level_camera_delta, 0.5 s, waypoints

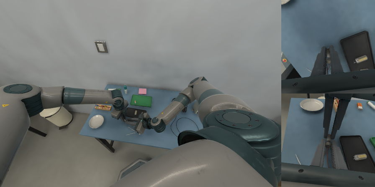R -93 661 316, -74 57 35, 42 -1 91, 16. L -131 662 335, 2 100 0, 42 0 91, 11. Camera 696, 0 74 67, 100 0 0

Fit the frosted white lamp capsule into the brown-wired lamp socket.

R500500500500500500492 L506500497500500500489
